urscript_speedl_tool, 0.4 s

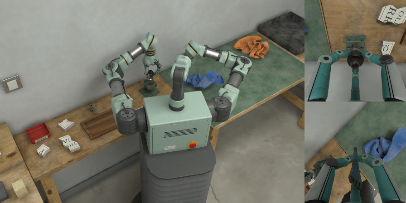R 198 1301 1600, -11 89 45, 76 37 -53, 7, tips 0 -11 146, 10 6 146, -10 6 146. L -7 1318 1550, 0 100 0, -42 0 -91, 39, tips 0 27 147, 23 -13 147, -24 -13 147. Base. Camera 1478, 0 71 71, 100 0 0

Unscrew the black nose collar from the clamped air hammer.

speedl(in_tool([0.001, 0.001, 0.000, 0.00, 0.00, 0.00]), a=5) # right
rq_move(255) # right
set_thumb([0.000, 0.000, 0.000]) # right
set_index([0.000, 0.000, 0.000]) # right
set_middle([0.000, 0.000, 0.000]) # right
speedl(in_tool([0.000, -0.001, -0.002, -0.02, 0.00, 1.51]), a=5) # left
rq_move(166) # left
set_thumb([0.000, 0.019, 0.001]) # left
set_index([0.012, -0.007, 0.001]) # left
set_middle([-0.013, -0.007, 0.001]) # left
set_base([0.000, 0.000, 0.000])
